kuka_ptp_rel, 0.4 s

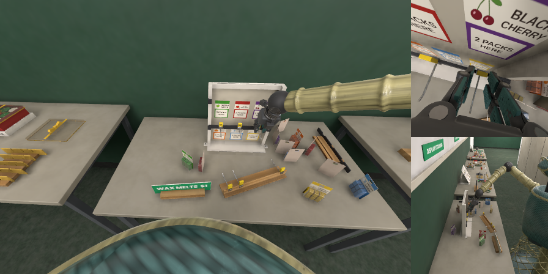R joints 118 13 55 102 -90 -43 59, 769 135 173, 36 22 -90, 51 -86 -1, 30. Torso joints 562. Base. Head 33 45. Camera 118 45 693, 59 39 -71, 55 -84 0

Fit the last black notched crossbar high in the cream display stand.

PTP_REL {A1 3.01, A2 2.64, A3 0.62, A4 4.69, A5 0.56, A6 -1.21, A7 1.06}
SET_torso({t1 1.0})
